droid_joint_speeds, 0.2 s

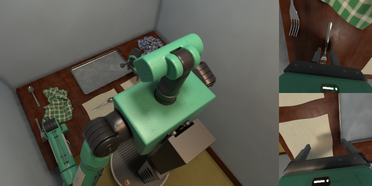R joints 17 21 -28 106 28 -109 -56, 500 -196 912, 0 0 -100, 100 0 0, 110. L joints -15 29 7 109 30 -95 4, 368 434 831, 0 0 -100, 1 -100 0, 31. Torso joints 808. Base. Camera -109 282 1996, 36 -34 -87, -57 -82 9

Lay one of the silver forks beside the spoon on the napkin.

[0.00, 0.00, 0.00, 0.00, 0.00, 0.00, 0.00, 0.00, 0.03, -0.05, -0.02, -0.14, -0.01, 0.13, -0.02, 0.72, 0.000, 0.000, 0.000, 0.00]
